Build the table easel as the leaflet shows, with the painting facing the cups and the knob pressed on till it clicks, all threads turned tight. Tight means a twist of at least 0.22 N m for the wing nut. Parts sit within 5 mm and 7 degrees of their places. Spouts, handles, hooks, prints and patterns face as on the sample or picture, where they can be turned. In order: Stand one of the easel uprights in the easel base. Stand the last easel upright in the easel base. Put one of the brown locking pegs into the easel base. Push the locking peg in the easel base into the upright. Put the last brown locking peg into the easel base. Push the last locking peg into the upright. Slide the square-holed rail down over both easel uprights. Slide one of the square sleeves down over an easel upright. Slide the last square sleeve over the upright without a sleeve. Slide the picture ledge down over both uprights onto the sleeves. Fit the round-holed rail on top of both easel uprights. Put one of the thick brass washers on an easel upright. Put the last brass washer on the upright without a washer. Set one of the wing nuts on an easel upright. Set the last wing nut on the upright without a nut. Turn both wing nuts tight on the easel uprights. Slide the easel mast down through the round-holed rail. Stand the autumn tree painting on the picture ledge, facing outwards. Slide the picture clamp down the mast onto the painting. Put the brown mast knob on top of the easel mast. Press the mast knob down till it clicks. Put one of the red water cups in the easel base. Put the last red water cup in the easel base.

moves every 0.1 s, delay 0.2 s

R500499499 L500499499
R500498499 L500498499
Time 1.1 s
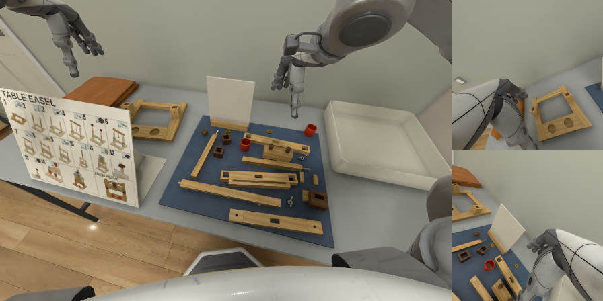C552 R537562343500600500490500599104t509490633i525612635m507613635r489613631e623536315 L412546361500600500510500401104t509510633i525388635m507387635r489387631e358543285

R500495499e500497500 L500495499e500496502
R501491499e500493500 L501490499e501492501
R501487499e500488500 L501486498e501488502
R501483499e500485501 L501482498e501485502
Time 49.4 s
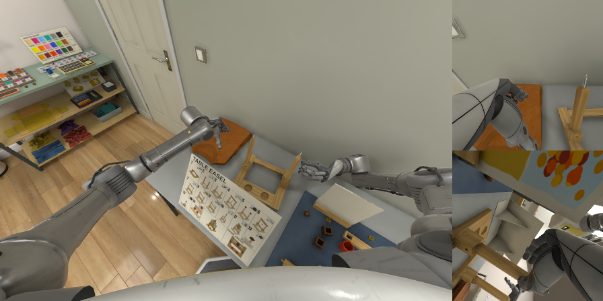C552 R586658351412512546453485413033t515526634i525575635m506575636r488576632e628593291 L496652391538591485480492402104t509510633i525388635m506387635r489387631e416609303

Rt497479502i496524502m499476476r500479484
Rt495470500i493529500m500475459r500467461
Rt496473497i494524497m503485459r500477452
Ri496513497m502496472r501491460
Rm500499487r501501481
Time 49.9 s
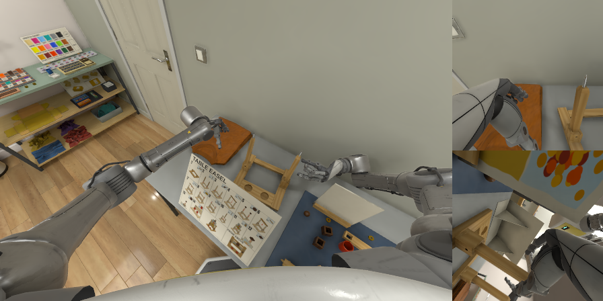C552 R586658351412512546453485413060t510500636i519603637m506549601r488546603e628593291 L496652391538591485480492402104t509510633i525388635m506387635r489387631e416609303

Rm500499494r501500491
hold
R500496501501501501500t501505501i499497501
R502491504503503502500t501509501i499493501
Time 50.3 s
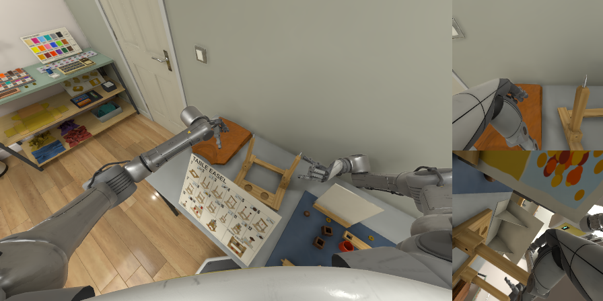C552 R586658351412512546453485413073t509490633i517611635m507547582r489544573e628593291 L496652391538591485480492402104t509510633i525388635m506387635r489387631e416609303

R509481506507508504500t502511501i500490501
R520467507510514506500t502510500i500490500
R532460500511517506500t502509500i500490500
R541458491510519504500t502509500i500490500
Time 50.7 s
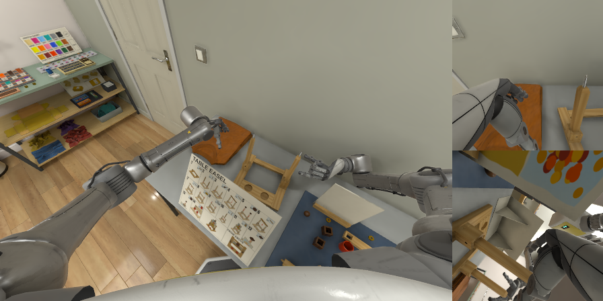C552 R589652353416505553446489416058t510500634i516602636m507547581r489543571e633589287 L496652391538591485480492402104t509510633i525388635m506387635r489387631e416609303

R546464480507520502500t502510500i500490500e531462460
R548472469504519500500t502510500i500491500
R546482460501517498500t502509500i500490500
R543491453499515496500t502509500i500490500
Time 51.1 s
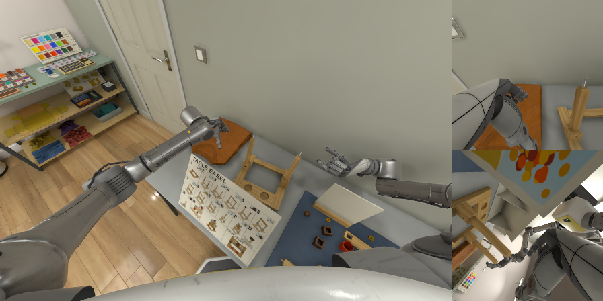C552 R608636350433495574426495433040t512512634i516589636m507547581r489543571e646572270 L496652391538591485480492402104t509510633i525388635m506387635r489387631e416609304

R538499449497514496500t501508500i500489500
R534505446496512496500t501507500i500493499
R531509444495510496500e505481480
R527513442494509496500t500503499i501492498m500500499e503485484
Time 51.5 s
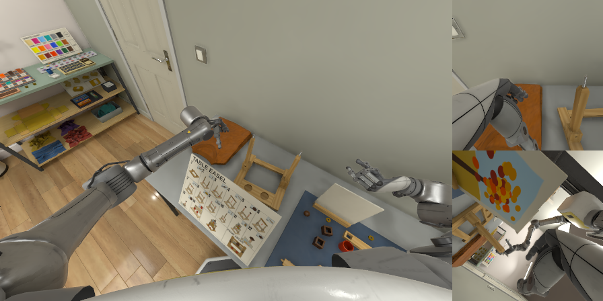C552 R626634331451500587413498451023t514523634i516576636m507547581r489543571e652558255 L496652391538591485480492402104t509510633i525388635m506387635r489387631e416609304

R524516442493508496500t500499500i500499500
R521519442493507496500t500502500i499499500
R518521442493507496500t500503500i500499500
R516523442492507497500t501512498i501490498m500500498r500501498
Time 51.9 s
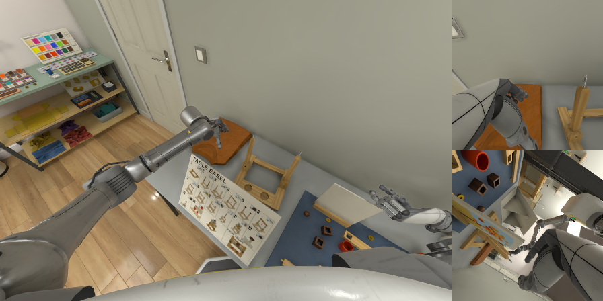C552 R638641307463511592407500463018t514526634i517572635m507547580r489543571e653554248 L496652391538591485480492402104t509510633i525388635m506387635r489387631e416609304

R514524443492506498500t500501500i500500501m500500501r500501500
R512526443492506498500t500503500i500499500m500500501
R511528444492506497500t499496501i499505501r500500501e499520484
R509531445492506497500e497522484
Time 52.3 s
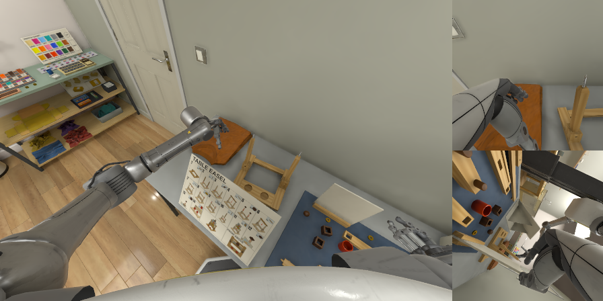C552 R646652283473523594404500472010t516532633i517568635m507547579r489544570e653558240 L496652391538591485480492402104t509510633i525388635m506387635r489387631e416609304

R507533447492506498500
R506535447491506499500
R505537450492506499500
R503539454493506498500
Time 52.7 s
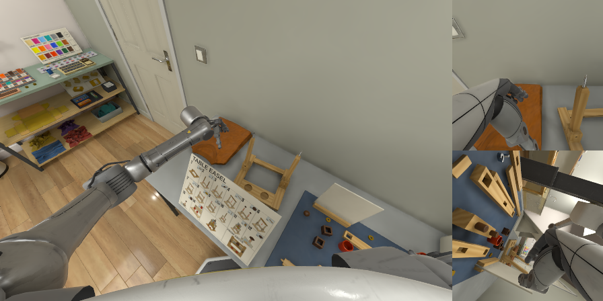C552 R650664263481533592402500480014t515529634i517571635m507547580r489544571e652565234 L496652392538591485480492402104t509510633i525388635m506387635r489387631e416609304

R502535465494505498500
R500526480496503499500
R500516492498502499500
hold
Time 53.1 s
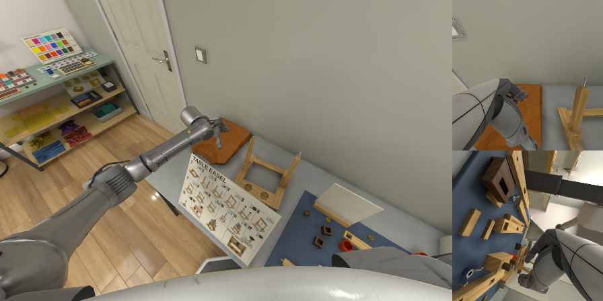C552 R652680244488542590401500487014t515529634i517571635m507547580r489544571e647580224 L496652392538591485480492402104t509510633i525388635m506387635r489387631e416609305

hold
hold
hold
R498501503
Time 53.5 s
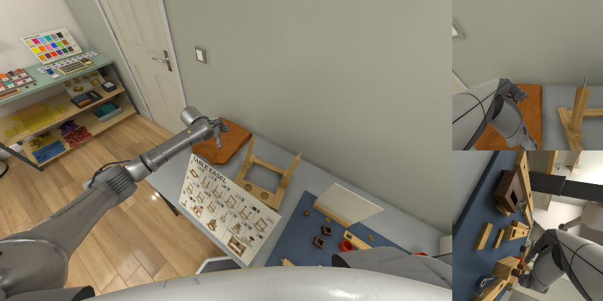C552 R652684242490544589401500489014t515529634i517571635m507547580r489544571e645584222 L496652392538591485480492402104t509510633i525388635m506387635r489387631e416609304

R498503508
R498506514e500508509
R498507516
R498506513
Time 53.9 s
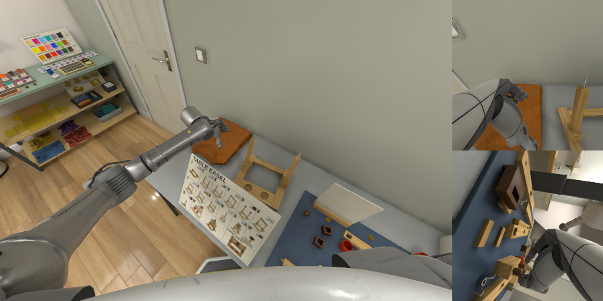C552 R652686245490544589401500489014t515529634i517571635m507547580r489544571e645585223 L496652392538591485480492402104t509510633i525388635m506387635r489387631e416609305

R499504509
R498502506
R498501505
R499500503
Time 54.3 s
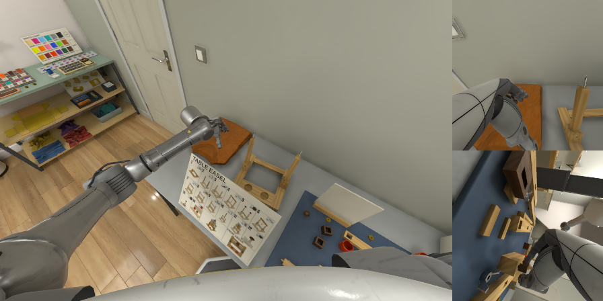C552 R652688250490544589401500489014t515529634i517571635m507547580r489544571e645587225 L496652392538591485480492402104t509510633i525388635m506387635r489387631e416609304

hold
hold
hold
Rt501504500i500498500
R499499499500500501500t501505500i500496500
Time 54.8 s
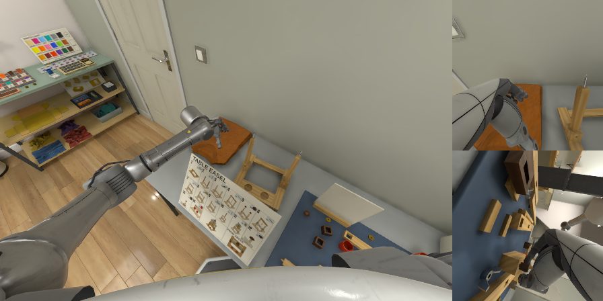C552 R651689251490544589401500489014t515529634i517571635m507547580r489544571e645587226 L496652392538591485480492402104t509510633i525388635m506387635r489387631e416609304

Rt501505500
Rt501504500i500496500
Rt500504500i500496500
Ri500496500
Rt500501500
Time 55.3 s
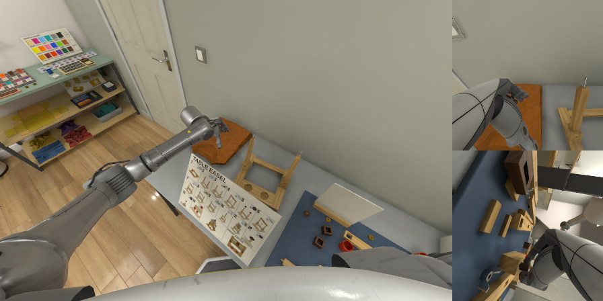C552 R651689251490544589401499489006t516535634i517567635m507547580r489544571e645587226 L496652392538591485480492402104t509510633i525388635m506387635r489387631e416609304

Rt500505498i501494498m500500499
Rt501512496i502489496m500500497r500500497
Rt502517494i503484494m500500496
R499498499t501516495i502485495r500500497
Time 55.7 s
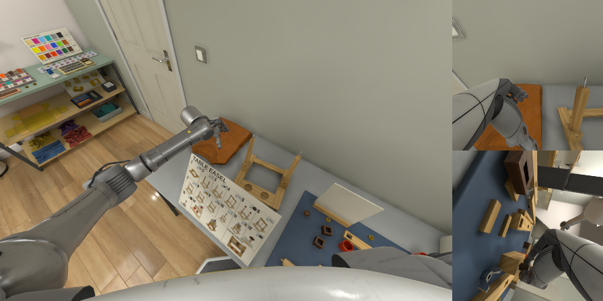C552 R651689251490544589401499489004t516536634i517565636m507547580r489544571e645587226 L496652392538591485480492402104t509510633i525388635m506387635r489387631e416609304

R499491499t501516495m500500497r500500497
R500484499t501516495m500500497r500500497
R500477499t501515495m500500497r500500497
R499473499t501515495i503485494m500500497r500501497
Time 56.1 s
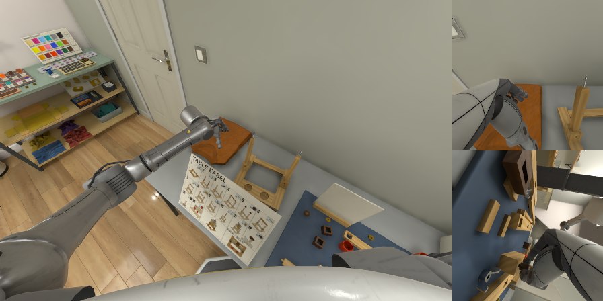C552 R651686251490544589401499489002t516537634i517564635m507547575r489544567e646584226 L496652392538591485480492402104t509510633i525388635m506387635r489387631e416609304

R498470498t501515495m500500497r500501497
R496471499500499499500t501515495m500500497r500501497
R487477500497494498500t501515495m500500497
R474484503494488497500t501515495m500501497r500501498e507467521
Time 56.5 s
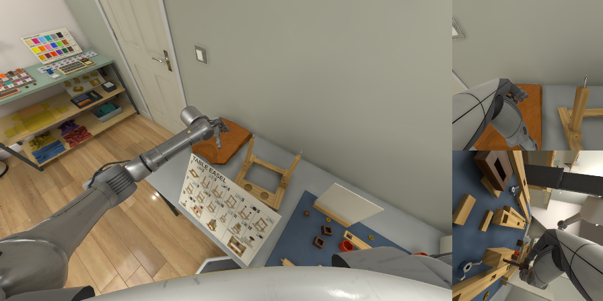C552 R651676251490544589401500489002t516538634i518564635m507547571r489545563e651570229 L496652392538591485480492402104t509510633i525388635m506387635r489387631e416609304

R460489511495483497500t501515495e506471526
R450493519496480498500t502515495
R445497525498480499500t502515495r500501500
R445498528501480499500t502515495
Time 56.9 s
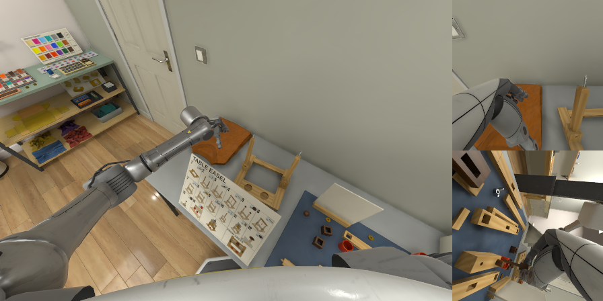C552 R641670253480550584403503475002t516538634i518564635m507548568r489546560e653560236 L496652392538591485480492402104t509510633i525388635m506387635r489387631e416609305

R445501529503481499500t502515495
R445503530504481498500t502515495
R446505533506482497500t502515495
R447506535507483496500t502515495
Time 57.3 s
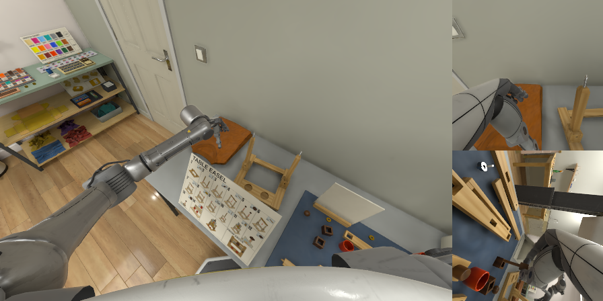C552 R615669266457550575415506447003t516538634i518564635m507548568r489547560e653553244 L496651392538591485480492402104t509510633i525388635m506387635r489387631e416609304

R448506537508484495500e498513518
R449506537509485495500e497516520
R451507538510486494500e495522521
R451507539511487494500
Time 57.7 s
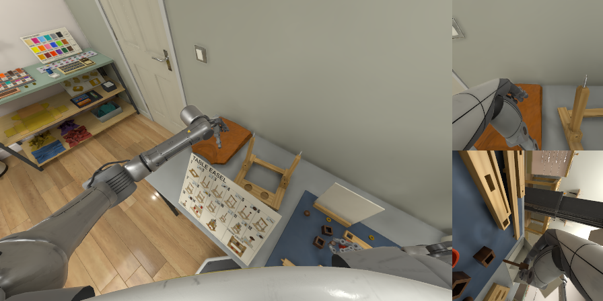C552 R592672281443546568431518430003t516538634i518564635m507548568r489547560e653558251 L496651391538591485480492402104t509510633i525388635m506387635r489387631e416609304

R452507540512488493500
R453507540512489493500
R453506540513490493500
R454506541513492492500
